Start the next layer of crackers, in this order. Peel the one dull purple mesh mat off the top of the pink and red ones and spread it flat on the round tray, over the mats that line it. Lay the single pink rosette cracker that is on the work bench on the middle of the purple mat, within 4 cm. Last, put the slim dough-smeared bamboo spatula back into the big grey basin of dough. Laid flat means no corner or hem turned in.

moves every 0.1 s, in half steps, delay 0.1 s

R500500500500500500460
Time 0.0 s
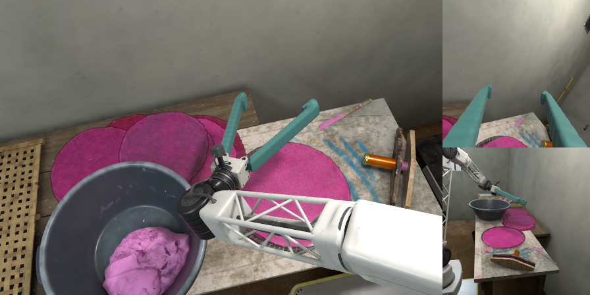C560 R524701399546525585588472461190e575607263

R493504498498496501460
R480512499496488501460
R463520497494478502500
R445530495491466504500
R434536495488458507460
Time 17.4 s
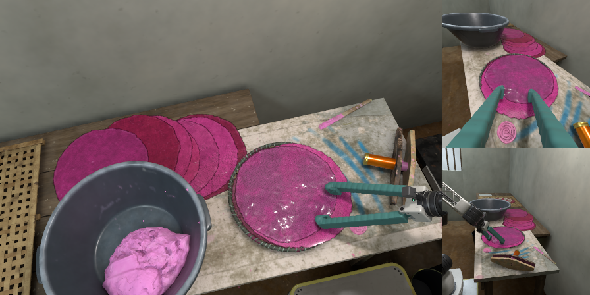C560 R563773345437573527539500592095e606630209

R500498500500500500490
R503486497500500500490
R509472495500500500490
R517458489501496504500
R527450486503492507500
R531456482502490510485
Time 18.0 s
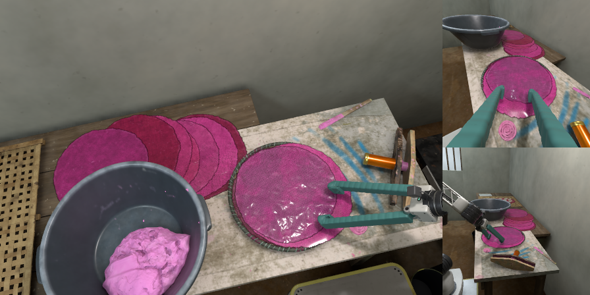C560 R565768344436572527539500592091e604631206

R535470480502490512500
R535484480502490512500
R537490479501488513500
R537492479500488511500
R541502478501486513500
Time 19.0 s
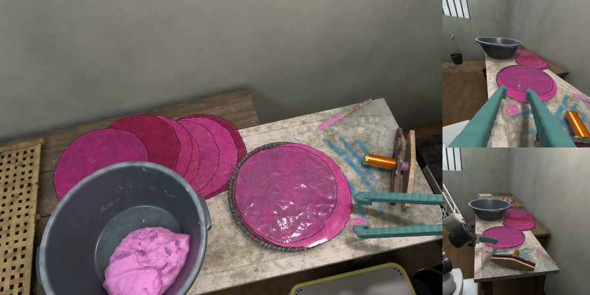C560 R585764332417552518521500598076e608627238

R508548493498490507500
R499534498
R497518497
hold
hold
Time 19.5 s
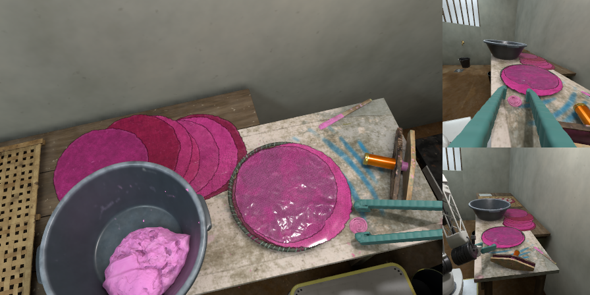C560 R587774330412546513514500599076e624627256

hold
R500502500
R500506500
R502510499
R501510497
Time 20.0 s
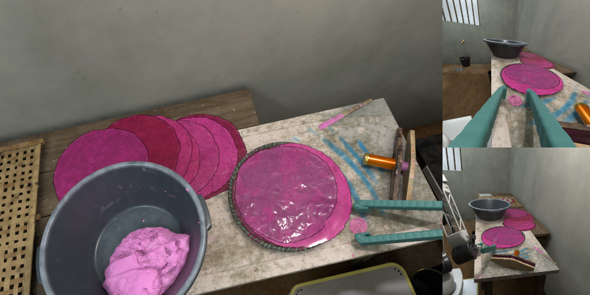C560 R587775330413547513514500599076e624627256

R502510499
R500510500
R500510500
R500508500
R500508500
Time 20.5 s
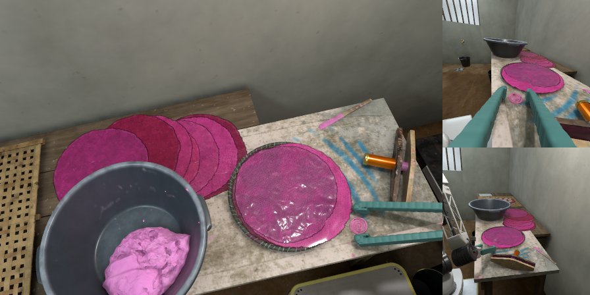C560 R587778330413547513514500599076e625627258

R500500500
hold
hold
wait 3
R501502502
R501504502500500500474
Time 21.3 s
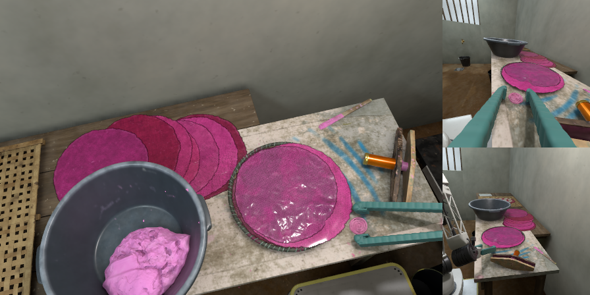C560 R587778330413547513514500599076e625627258

hold
hold
hold
hold
hold
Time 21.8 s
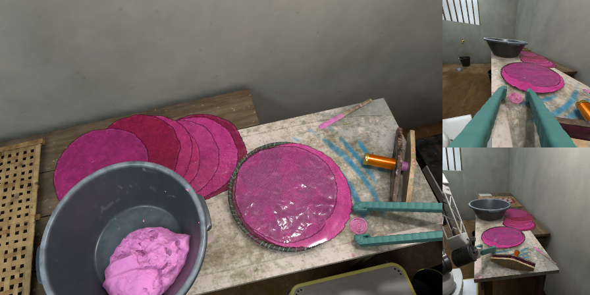C560 R587778330413547513514500599074e626627258

R499504498
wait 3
R498504501500500500495
hold
hold
R497500499
R497494499
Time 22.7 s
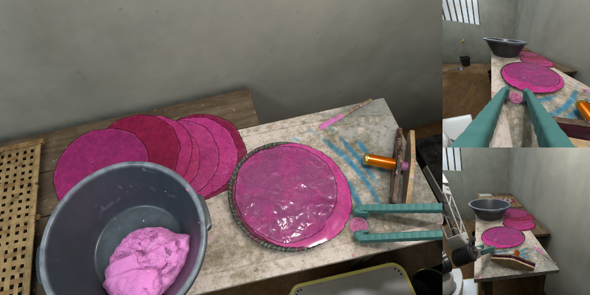C560 R587778330413547513514500599053e625627258

R500484500
R500476500
R500472500
R500470500
R500476500
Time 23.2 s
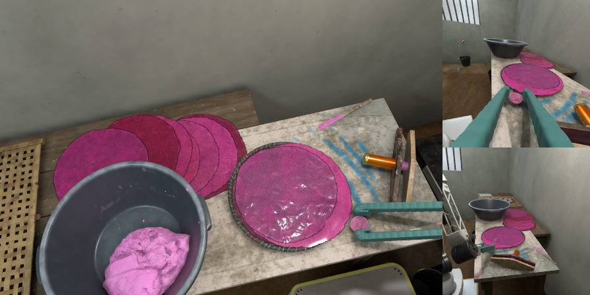C560 R587773330413548512514500599053e622627254

R500484500
R500490500
hold
hold
hold
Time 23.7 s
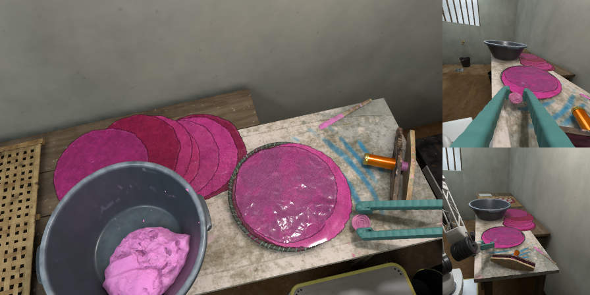C560 R587769330413547513514500599053e619627251

R490488506
R475476514
R450470526
R432470535
R421478541
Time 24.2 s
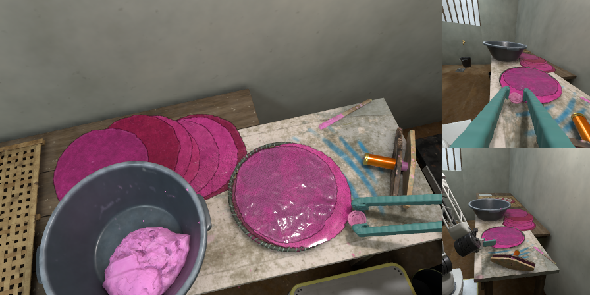C560 R582765333413548511513501599053e615626247

R421488541
R422496543
R422498543
R422500543
R424500542
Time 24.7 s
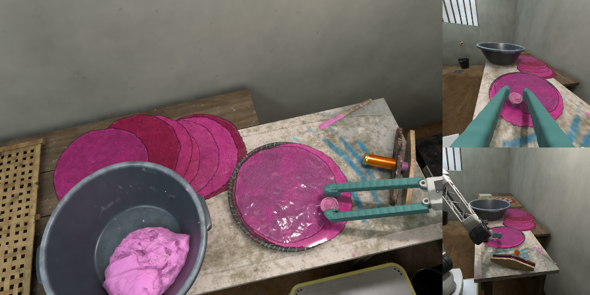C560 R559762345413548511513501599053e614626244

R424502542
R422510543
R420518543
R429526538
R443536530
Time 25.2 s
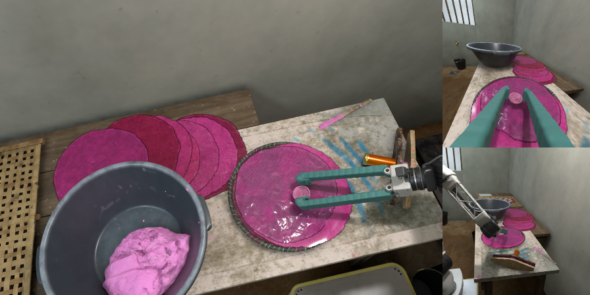C560 R540764355413548511513500599053e615626250

R461538521
R477534513501502502521
R491522505
hold
R500502500
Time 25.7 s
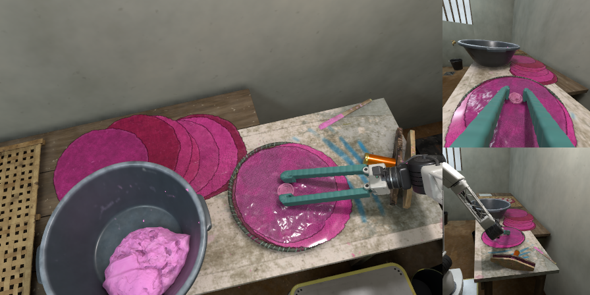C560 R530772360412547512514500599055e615627261

hold
hold
hold
hold
R504482505504502499500
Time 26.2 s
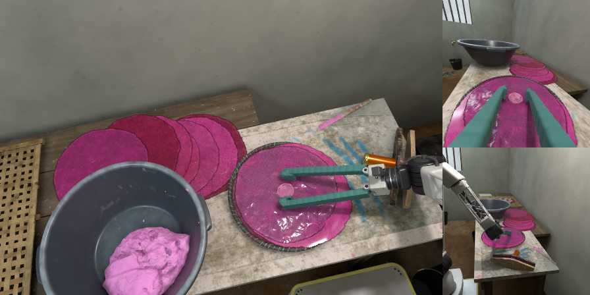C560 R530772360413547513514500599074e615627261

R511464511510504498500
R518450519514512492500
R523448527515520490500
R529446532515526488466
R538452543512534487500
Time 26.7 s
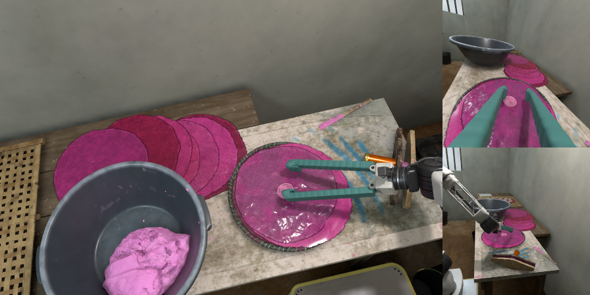C560 R535762365417550525523490597074e614626243

R548454552510542486500
R559462565506552489500
R572474577502560493500
R581486584499564496500
R585496588496564500500
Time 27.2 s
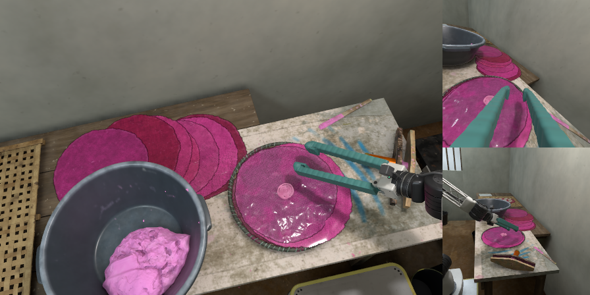C560 R551752384443556560563483576043e615630208

R582502586494564502500
R581504584495564504500
R579504583496566506500
R578504581498566507500
R576504580501564508500
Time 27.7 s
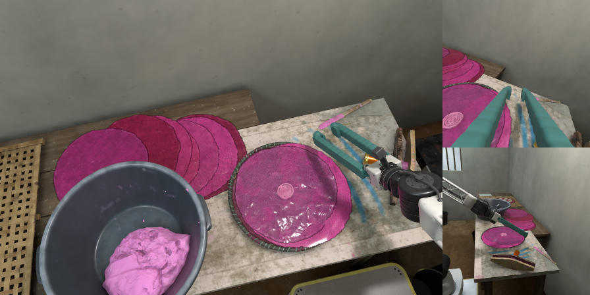C560 R570753404475557578592490537040e621630210

R576502576503564507500
R574500577507564506500
R572502575510562503500
R568504572511558502500
R564506568513556499500
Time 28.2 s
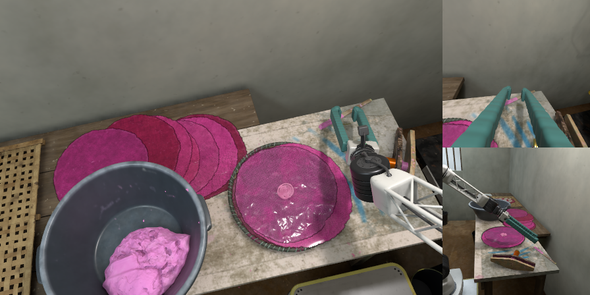C560 R590754424516554582598496483040e619627235

R562506566515554499500
R558510561516550496500
R556514556517546494500
R550518552516542492500
R545524545515540490500
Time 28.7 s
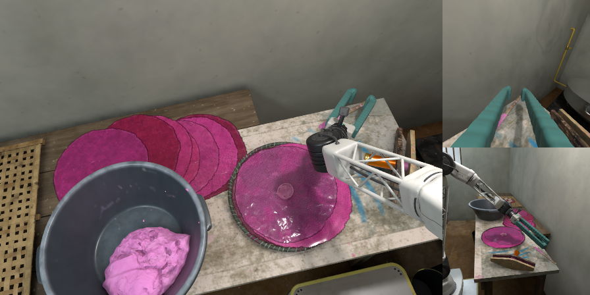C560 R606756441554544572580500440040e598630276

R540528538515538488500
R537532535515536488500
R533540530514532486500
R528546523513530484500
R525550520513528484500
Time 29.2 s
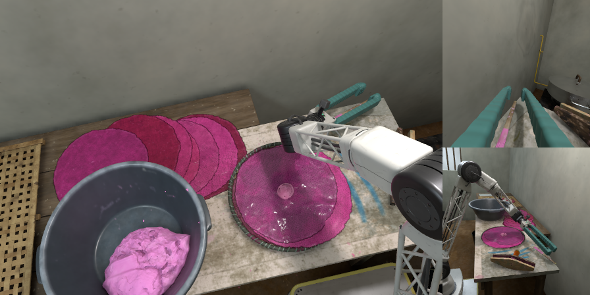C560 R616765449577530556558501419040e578642310

R521546516508520488500
R517542511501510491500
R510526503
hold
hold
